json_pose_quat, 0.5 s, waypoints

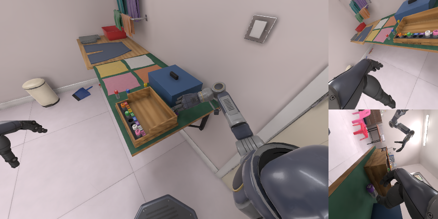R 546 -253 54, 52 43 -74, -33 90 29, 31, tips 15 24 124, 24 70 126, 6 70 125, -10 40 66, -21 39 60. L 420 339 193, 0 0 -100, -96 29 0, 96, tips 15 12 123, 21 -106 124, 4 -106 125, -13 -107 122, -28 -104 102. Base. Camera 109 -25 556, 66 -21 -72, -31 -95 0
{"right": {"position": [0.546, -0.253, 0.054], "rotation": [0.306, -0.116, 0.925, 0.195], "gripper": 0.031, "thumb": [0.015, 0.024, 0.124], "index": [0.024, 0.070, 0.126], "middle": [0.006, 0.070, 0.125], "ring": [-0.010, 0.040, 0.066], "little": [-0.021, 0.039, 0.060]}, "left": {"position": [0.420, 0.339, 0.193], "rotation": [0.003, 0.595, -0.804, 0.001], "gripper": 0.096, "thumb": [0.015, 0.012, 0.123], "index": [0.021, -0.106, 0.124], "middle": [0.004, -0.106, 0.125], "ring": [-0.013, -0.107, 0.122], "little": [-0.028, -0.104, 0.102]}, "base": [0.000, 0.000, 0.000]}

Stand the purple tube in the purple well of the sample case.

{"right": {"position": [0.548, -0.245, 0.020], "rotation": [0.310, -0.117, 0.923, 0.197], "thumb": [0.015, 0.023, 0.124]}}
